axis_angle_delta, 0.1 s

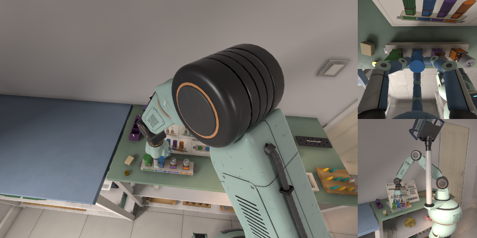R 333 335 899, -1 -1 -100, -50 -87 1, 29, tips 0 -23 146, 19 11 146, -20 11 146. Base. Camera 44 218 1562, 62 7 -78, 11 -99 0

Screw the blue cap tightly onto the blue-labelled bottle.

position: 0.0 0.0 0.0; gripper: 1.6; thumb: 0.0 0.0 0.0; index: 0.0 0.0 0.0; middle: 0.0 0.0 0.0
base: 0.0 0.0 0.0
